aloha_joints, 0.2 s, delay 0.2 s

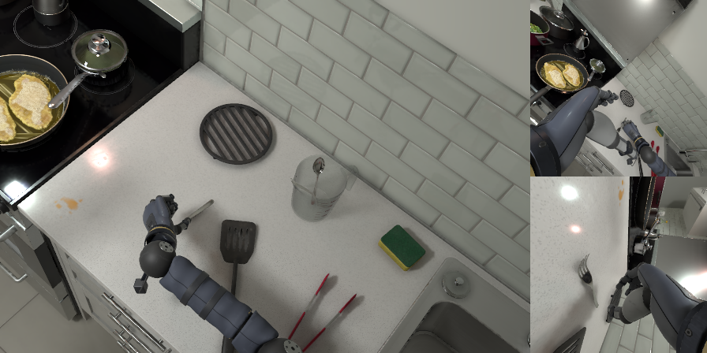R joints 33 43 -50 111 2 -66 -5, 594 -247 1005, 52 -60 -61, 72 69 -6, 21, tips 15 22 124, 16 71 125, 6 44 74, -10 40 66, -21 39 60. L joints 53 38 -16 109 84 -75 80, 540 113 1337, -11 -95 -29, -97 4 25, 96, tips 15 12 123, 21 -106 124, 4 -106 125, -13 -107 122, -28 -104 102. Torso joints 815. Camera -71 -250 2300, 50 -14 -85, -7 -99 12
[0.919, 0.658, -0.285, 1.897, 1.465, -1.311, 1.398, 1.00, 0.015, 0.012, 0.123, 0.021, -0.106, 0.124, 0.004, -0.106, 0.125, -0.013, -0.107, 0.122, -0.028, -0.104, 0.102, 0.580, 0.751, -0.880, 1.941, 0.041, -1.156, -0.083, 0.21, 0.015, 0.022, 0.124, 0.016, 0.071, 0.125, 0.006, 0.044, 0.074, -0.010, 0.040, 0.066, -0.021, 0.039, 0.060, 0.815]

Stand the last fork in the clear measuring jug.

[0.919, 0.658, -0.285, 1.897, 1.465, -1.310, 1.397, 1.00, 0.015, 0.012, 0.123, 0.021, -0.106, 0.124, 0.004, -0.106, 0.125, -0.013, -0.107, 0.122, -0.028, -0.104, 0.102, 0.480, 0.689, -0.892, 1.852, -0.174, -1.078, 0.050, 0.22, 0.015, 0.022, 0.124, 0.015, 0.071, 0.125, 0.006, 0.044, 0.074, -0.010, 0.040, 0.065, -0.021, 0.039, 0.060, 0.815]
